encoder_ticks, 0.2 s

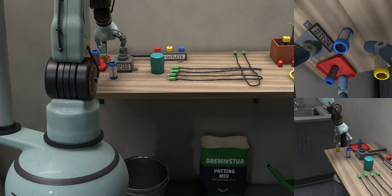R joints -21 3 123 -9 26 -107, 404 155 115, 31 11 -95, -67 73 -13, 75, tips 0 -45 147, 39 23 146, -39 23 146. Torso joints 192. Camera -715 -557 582, 80 40 -45, 43 -90 -4
1811,2078,3450,1946,2339,835,75,0,-45,147,39,23,146,-39,23,146,192

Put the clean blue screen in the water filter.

1812,2090,3450,1944,2328,836,56,0,-33,147,29,17,146,-29,17,146,192
